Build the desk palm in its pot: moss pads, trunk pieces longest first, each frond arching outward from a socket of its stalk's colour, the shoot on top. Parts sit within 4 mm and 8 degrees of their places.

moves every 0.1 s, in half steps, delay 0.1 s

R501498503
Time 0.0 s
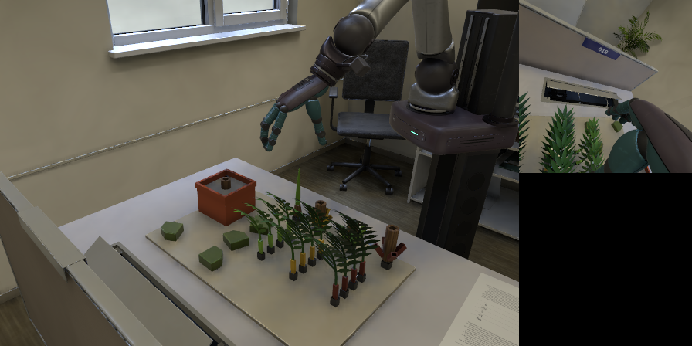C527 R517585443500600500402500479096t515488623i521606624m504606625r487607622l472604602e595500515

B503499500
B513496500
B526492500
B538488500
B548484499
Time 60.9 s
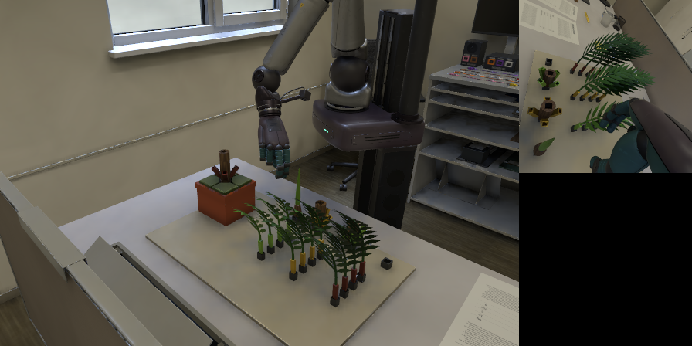C527 R515624486498600506530506405044t515518624i524576626m506577625r490540566l478539559e549496518

R616550478497430495500e500526448
R604554489496438494500
R584554502493452496500
R563550506493466496500
R541538509493478496500
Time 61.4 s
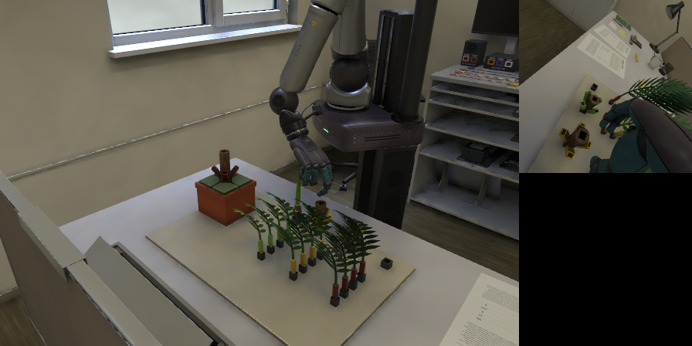C527 R536635483499600502567503426044t515518624i524576626m506577625r490540566l478539559e548502508

R527526509495488496500
R513512506496494499500
hold
hold
R501500503
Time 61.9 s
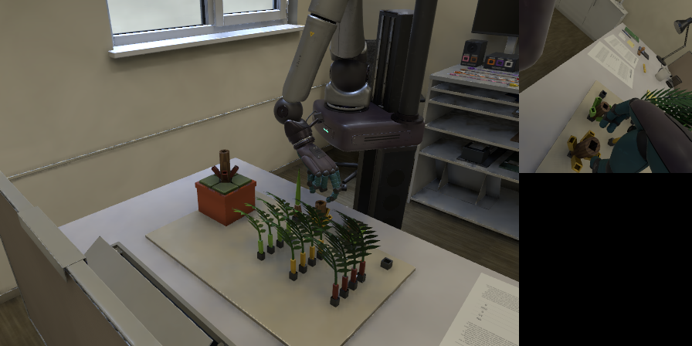C527 R539639484500600500571500430044t515518624i524576626m506577625r490540566l478539559e546504505

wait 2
R501518503
R501538504
R501552504
R499550502
R501532503
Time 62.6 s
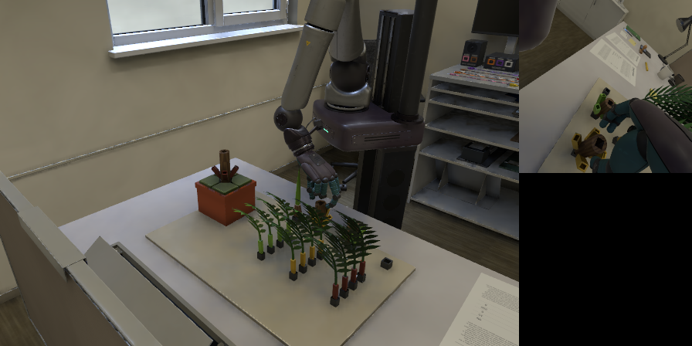C527 R539646484500600500571500430044t515518624i524576626m506577625r490540566l478539559e541510500

R501516503
hold
Rt500505500i500494500m500495500
hold
Rt500505500i500494500
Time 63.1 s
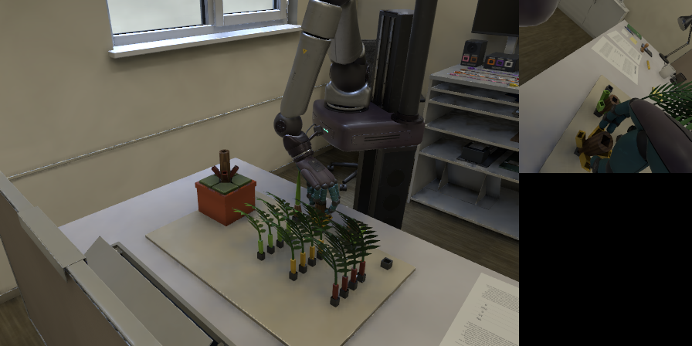C527 R539648484500600500571500430037t515521624i524572626m506573625r490540566l478539559e540512498

Rt500504500i500494500m500495500
Rt500504500i500494500
Rt500504500i500494500m500496500
Rt500504500i500494500m500495500
Rt500499500i500499500
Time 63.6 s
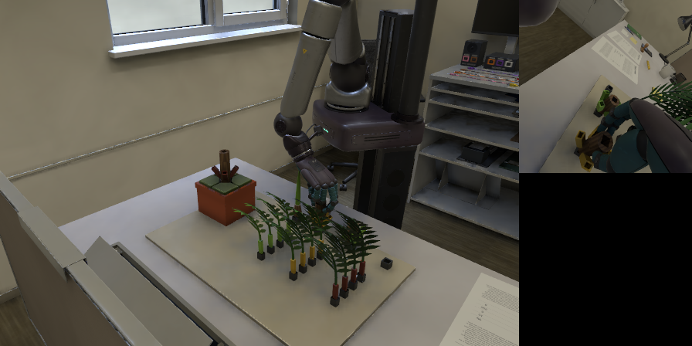C527 R539648484500600500571500430026t515525625i524565626m506567625r490540566l478539559e540512498

Rt500499500m500495500
Rm500498500
Rt501509498i499494498m500499499
Rt501515497i499491498m500497498r500500497l501500497
Rt501513497i499493498
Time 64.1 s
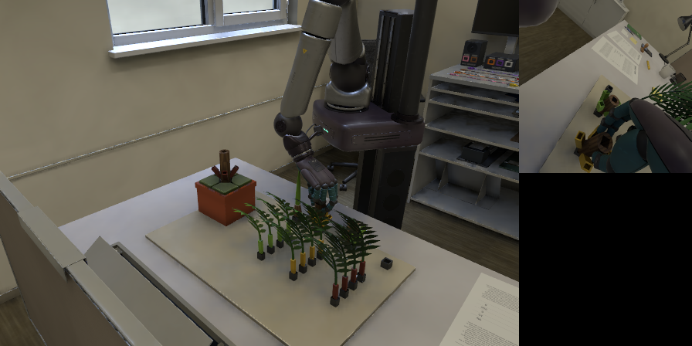C527 R539648484500600500571500430024t515525624i524563625m506564625r490540566l478539559e540512498

Rt501513497i499492498m500495498r500500497
Rr500500497l501501498
Rt502513497l501501498
Rr500500497l500500498
Rt502514497r500500497l500500498
Rl500500498
R501490503t502515496i498491497m499494498r500501497l500501498
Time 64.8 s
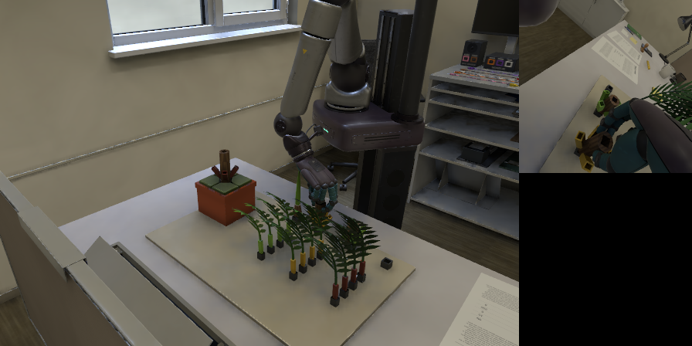C527 R539648484500600500571500430022t515526624i524563626m506564625r490540560l479540554e540512498

R501476503l500501498
R501462503
R501452503t502515496m500494498r499501499l500501499
R497448501500502500500t502516496i499490497
R488444498502506501500
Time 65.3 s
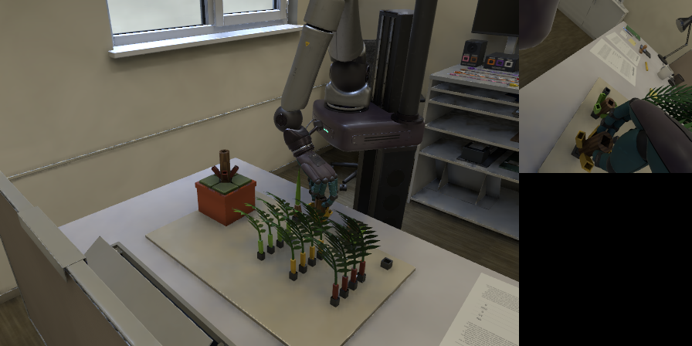C527 R539642484500600500571500430022t515527624i524563626m506564625r490541557l478541551e544506504

R472438497504516501500t502517495m500493497r500502499
R449432494505530504500
R427426498505544504500i498490497
R408420504507554504500
R395418519509562505500
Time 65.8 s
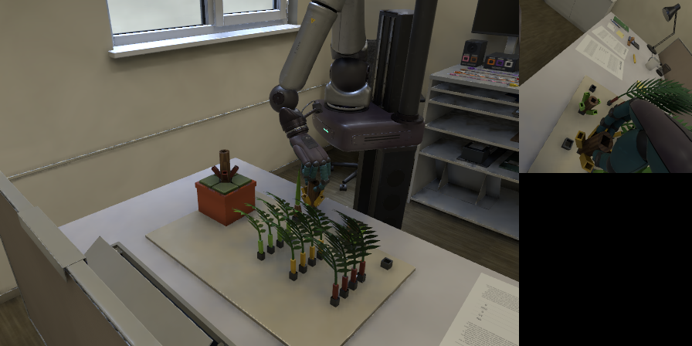C527 R530628483498600503557503418022t515527624i524563626m506564625r490543556l478542551e550497516

R390416536511568506500
R387416550511570506500
R386416560509572505500
R386420567507574504500e532478558
R387422571506576506500e530482552
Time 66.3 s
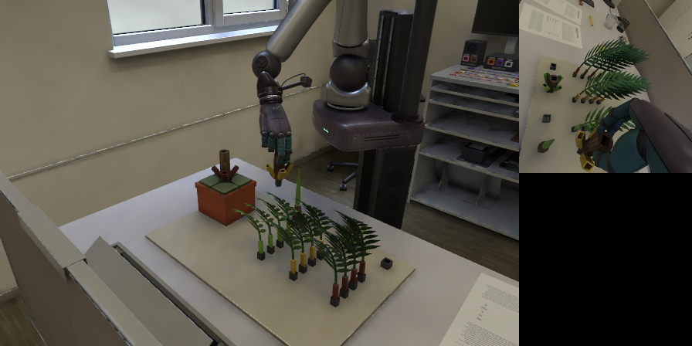C527 R506611492499599511511511401022t515527624i524563626m506564625r490543556l478542551e556490531

R388424573504576508500
R388426573504576508500
R395436571499574508500
R405448566498568508500
R423468555491558508500
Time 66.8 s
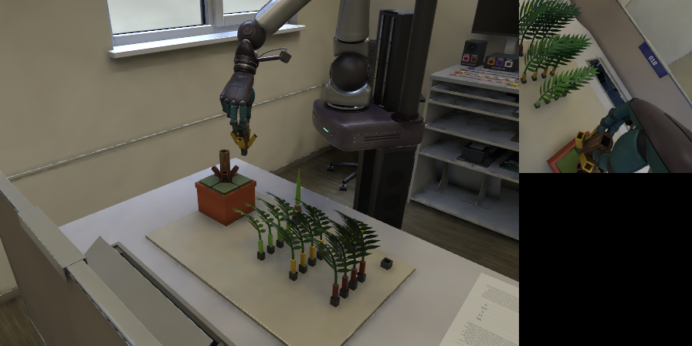C527 R483596507501599513456512411022t515527624i524563626m506564625r490543556l478542551e560488539

R442490542486548506500
R463506530482536505500
R481516519484524503500
R492514512489512503500
hold
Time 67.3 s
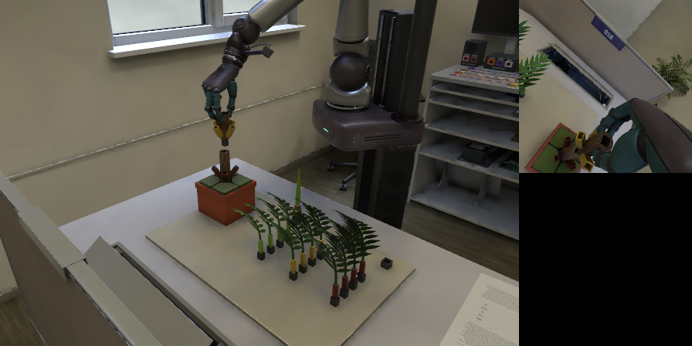C527 R472595514500600502432502427022t515527624i524563626m506564625r490543556l478542551e558488538

hold
hold
hold
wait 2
R502502501498500499500
R502504501
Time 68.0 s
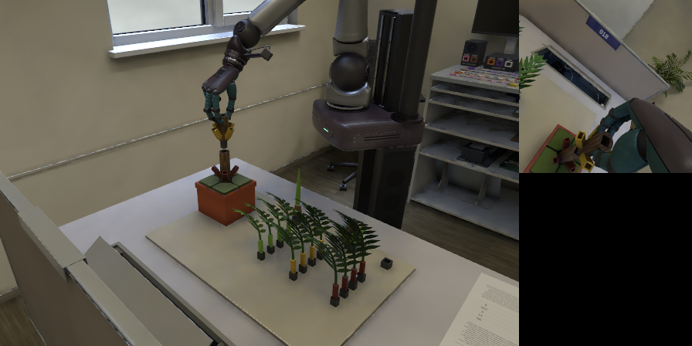C527 R472595514500600501431500428022t515527624i524563626m506564625r490543556l478542551e557488537

R501506503496500499500
R501506503
R501508503i498489497m500494498
R501510503
R501512503
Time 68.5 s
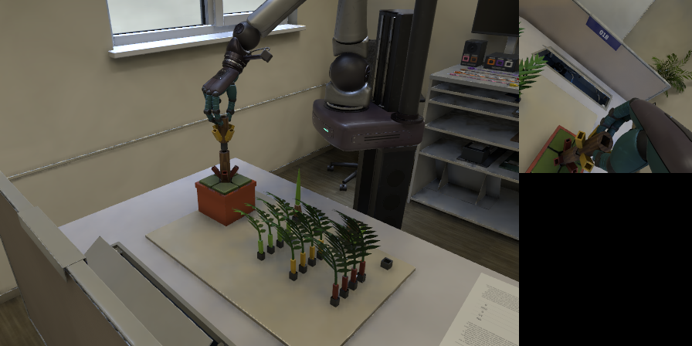C527 R472597513500600499431499428022t515527624i524563626m506564625r490543556l478542551e556489536

R501512503
R501512503
R501510503
R501510503
R501510503
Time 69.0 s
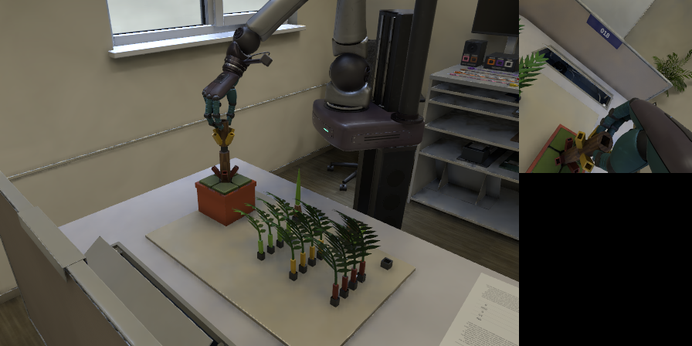C527 R472600514500600499431499428022t515527624i524563626m506564625r490543556l478542551e554490534

R501512503
R501512503
R502512501
R502510501
R501510503
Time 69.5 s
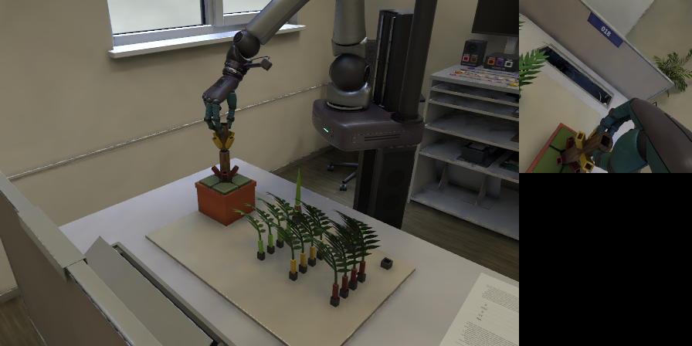C527 R472602514500600499431499428022t515527624i524563626m506564625r490543556l478542551e552490532

R501510503
hold
hold
R501500503
hold
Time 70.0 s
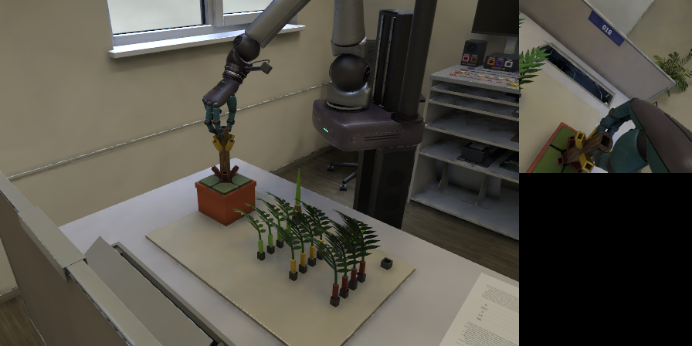C527 R472604513500600499431499428022t515527624i524563626m506564625r490543556l478542551e551491531

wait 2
Rt501509498i499494498m500497499
Rt500499500i500499500m500499500
Rt500498500i500502500m500502500
Rt500496500i500505500m500504500
Rt500492500i500513500m500510500r500499502l500499501
